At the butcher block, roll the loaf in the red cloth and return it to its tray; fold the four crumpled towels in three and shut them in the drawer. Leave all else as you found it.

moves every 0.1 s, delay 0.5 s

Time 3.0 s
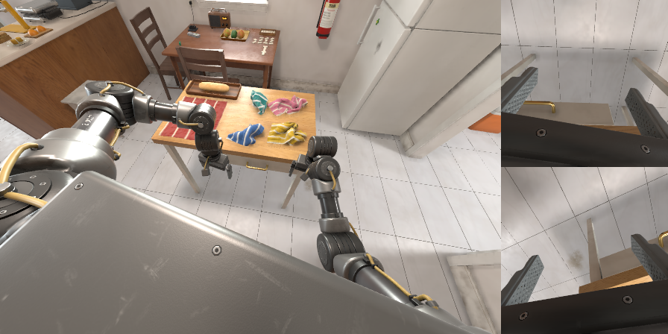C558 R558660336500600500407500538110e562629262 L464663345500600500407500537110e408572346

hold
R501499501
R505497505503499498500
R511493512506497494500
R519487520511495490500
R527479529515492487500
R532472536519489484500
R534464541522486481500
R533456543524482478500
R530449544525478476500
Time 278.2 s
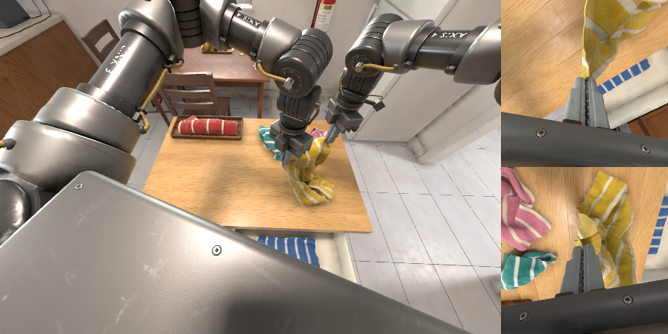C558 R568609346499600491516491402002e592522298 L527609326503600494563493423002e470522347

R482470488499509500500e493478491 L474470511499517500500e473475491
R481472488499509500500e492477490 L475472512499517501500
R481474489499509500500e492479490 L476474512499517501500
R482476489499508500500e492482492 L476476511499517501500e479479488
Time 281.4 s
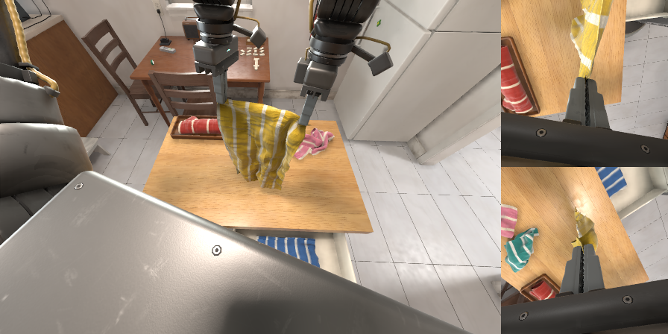C558 R531569324495599487463486408002e577489285 L482569344495599487463486408002e426487332

hold
hold
hold
hold
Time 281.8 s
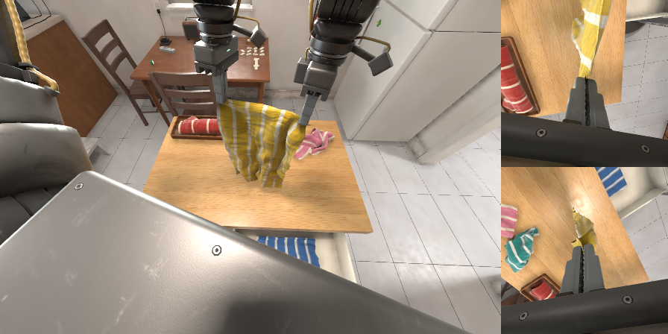C558 R531569324495599487463486408002e577489285 L482569344495599487463486408002e426487332

hold
hold
hold
hold
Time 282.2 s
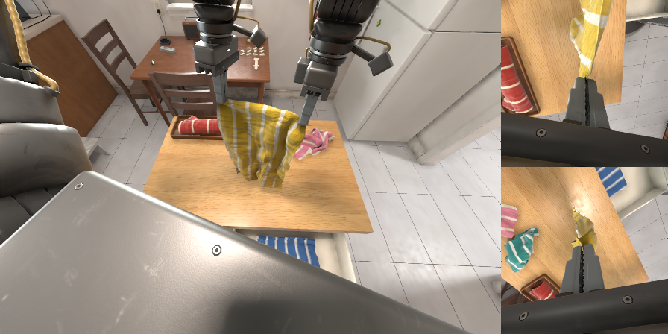C558 R531569324495599487463486408002e577489285 L482569344495599487463486408002e426487332

B500500501
B500500509
B500500525
B500500544
R497499500 L496500500 B500500557
R495499500 B500500565
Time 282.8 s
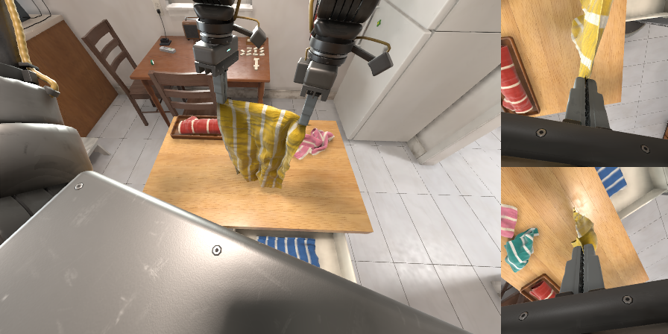C558 R531569324495599487463486408002e577489285 L482569344495599487463486408002e426487332

L496500500 B500500568
B500500564
B500500556
R503500499 B500500542
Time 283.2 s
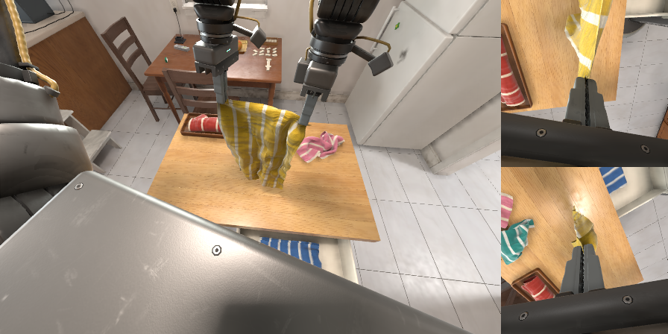C558 R531569324494599487463486408002e576489285 L482569344495599487463486408002e426487332

L502499499 B500500525
R503500500 L502500500
L503500500
hold
